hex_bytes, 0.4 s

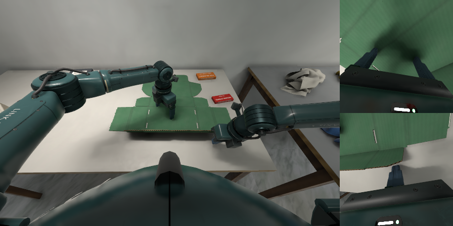R 178 450 251, -22 95 23, 97 20 10, 0. L -26 460 424, 0 100 0, 64 0 -77, 99. Base. Head 0 49. Camera 475, 0 75 66, 100 0 0

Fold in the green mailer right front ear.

8138078067FA80D81DFFF800800800800800800183800800800800800
